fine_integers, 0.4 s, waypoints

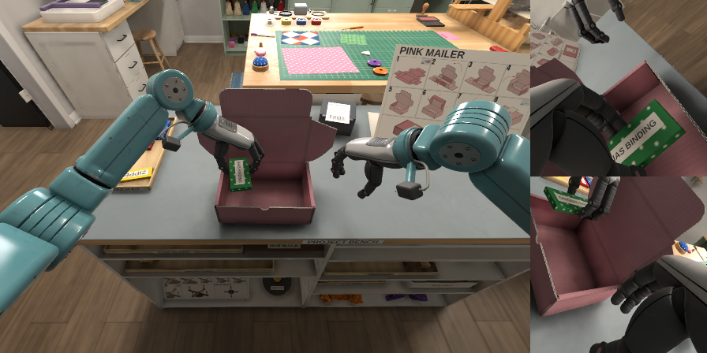R 481 -179 954, 5 3 -100, 82 57 6, 50, tips 15 14 125, 21 79 125, 4 79 126. L 546 59 928, -1 -2 -100, -11 99 -2, 44, tips 15 -15 124, 21 -74 125, 4 -74 126. Base. Head 0 48. Camera 159 0 1331, 67 0 -74, 0 -100 0
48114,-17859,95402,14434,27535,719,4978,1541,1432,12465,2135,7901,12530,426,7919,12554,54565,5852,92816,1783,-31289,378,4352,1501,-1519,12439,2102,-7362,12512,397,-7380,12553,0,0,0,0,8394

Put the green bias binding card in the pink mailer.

48107,-17862,95394,14433,27543,732,5005,1552,1407,12465,2131,7907,12527,422,7927,12550,55846,3340,86402,-346,-31415,274,2856,1584,-2564,12326,2074,-6831,12421,397,-6880,12353,-1,-10,0,4,8393
